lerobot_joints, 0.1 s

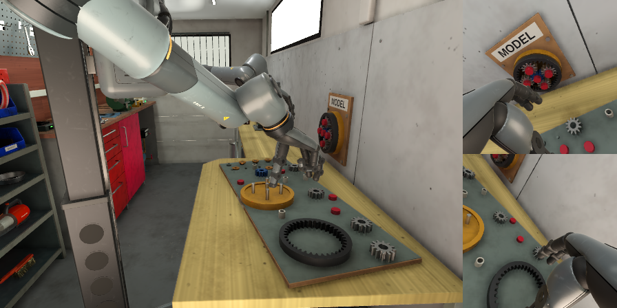R joints -58 76 9 140 18 -35 56, 349 -360 1036, 0 0 -100, 100 2 0, 95, tips 17 -10 123, 29 102 124, 6 103 125, -13 40 67. L joints 51 48 -65 112 30 -77 76, 589 71 1099, 0 0 -100, -100 0 0, 95, tips 17 10 123, 29 -102 124, 6 -103 125, -13 -40 67. Torso joints 842. Base. Camera -20 -846 1278, 38 88 -29, 92 -40 -2
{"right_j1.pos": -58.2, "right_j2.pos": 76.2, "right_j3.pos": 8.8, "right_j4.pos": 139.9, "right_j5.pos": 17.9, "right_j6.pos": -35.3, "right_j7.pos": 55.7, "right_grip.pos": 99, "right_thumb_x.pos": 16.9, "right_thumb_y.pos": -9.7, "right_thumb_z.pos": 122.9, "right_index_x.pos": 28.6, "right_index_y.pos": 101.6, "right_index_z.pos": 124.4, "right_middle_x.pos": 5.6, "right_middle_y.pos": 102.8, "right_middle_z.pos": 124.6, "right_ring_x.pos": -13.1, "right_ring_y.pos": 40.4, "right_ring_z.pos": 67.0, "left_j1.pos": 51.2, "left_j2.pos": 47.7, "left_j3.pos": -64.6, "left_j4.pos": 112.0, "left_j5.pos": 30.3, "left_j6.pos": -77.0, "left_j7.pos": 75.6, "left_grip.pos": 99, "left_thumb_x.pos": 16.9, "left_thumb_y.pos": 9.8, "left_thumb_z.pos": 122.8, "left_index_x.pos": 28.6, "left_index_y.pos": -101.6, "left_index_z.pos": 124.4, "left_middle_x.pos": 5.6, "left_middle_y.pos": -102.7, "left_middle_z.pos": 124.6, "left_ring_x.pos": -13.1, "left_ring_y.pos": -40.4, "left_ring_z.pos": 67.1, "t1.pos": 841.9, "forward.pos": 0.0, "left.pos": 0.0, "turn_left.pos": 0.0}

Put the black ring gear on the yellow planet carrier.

{"right_j1.pos": -59.8, "right_j2.pos": 79.9, "right_j3.pos": 10.6, "right_j4.pos": 137.0, "right_j5.pos": 22.1, "right_j6.pos": -29.2, "right_j7.pos": 51.3, "right_grip.pos": 75, "right_thumb_x.pos": 16.9, "right_thumb_y.pos": 3.1, "right_thumb_z.pos": 123.9, "right_index_x.pos": 27.6, "right_index_y.pos": 88.3, "right_index_z.pos": 124.8, "right_middle_x.pos": 5.6, "right_middle_y.pos": 90.7, "right_middle_z.pos": 124.6, "right_ring_x.pos": -13.4, "right_ring_y.pos": 40.4, "right_ring_z.pos": 66.9, "left_j1.pos": 51.2, "left_j2.pos": 46.9, "left_j3.pos": -65.2, "left_j4.pos": 112.0, "left_j5.pos": 29.7, "left_j6.pos": -76.9, "left_j7.pos": 75.5, "left_grip.pos": 75, "left_thumb_x.pos": 16.9, "left_thumb_y.pos": -3.1, "left_thumb_z.pos": 123.9, "left_index_x.pos": 27.6, "left_index_y.pos": -88.3, "left_index_z.pos": 124.8, "left_middle_x.pos": 5.6, "left_middle_y.pos": -90.6, "left_middle_z.pos": 124.6, "left_ring_x.pos": -13.1, "left_ring_y.pos": -40.4, "left_ring_z.pos": 67.0, "t1.pos": 841.9, "forward.pos": 0.0, "left.pos": 0.0, "turn_left.pos": 0.0}
